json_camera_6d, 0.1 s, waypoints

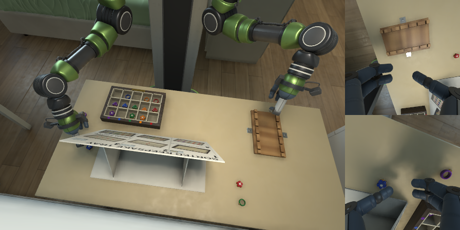R -343 72 748, 4 45 89, -27 -85 44, 33, tips 0 -26 129, 12 24 130, -12 25 131. L 350 -37 670, -3 48 88, -41 80 -45, 36, tips 0 27 129, 12 -26 131, -12 -26 131. Base. Camera 730, 3 -48 -88
{"right": {"position": [-0.343, 0.072, 0.748], "rotation": [-0.961, 0.262, -0.088, -0.273, -0.853, 0.444], "gripper": 0.033, "thumb": [0.000, -0.026, 0.129], "index": [0.012, 0.024, 0.130], "middle": [-0.012, 0.025, 0.131]}, "left": {"position": [0.350, -0.037, 0.670], "rotation": [0.913, 0.373, -0.167, -0.407, 0.796, -0.448], "gripper": 0.036, "thumb": [0.000, 0.027, 0.129], "index": [0.012, -0.026, 0.131], "middle": [-0.012, -0.026, 0.131]}, "base": [0.000, 0.000, 0.000]}

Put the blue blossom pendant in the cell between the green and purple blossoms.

{"right": {"position": [-0.326, 0.117, 0.733], "rotation": [-0.983, 0.182, 0.000, -0.161, -0.869, 0.467], "gripper": 0.034, "thumb": [0.000, -0.026, 0.129], "index": [0.012, 0.025, 0.130], "middle": [-0.012, 0.025, 0.131]}, "left": {"position": [0.351, -0.037, 0.670], "rotation": [0.913, 0.373, -0.166, -0.407, 0.796, -0.448], "gripper": 0.036, "thumb": [0.000, 0.027, 0.130], "index": [0.012, -0.026, 0.131], "middle": [-0.012, -0.026, 0.131]}, "base": [0.001, 0.000, 0.000]}
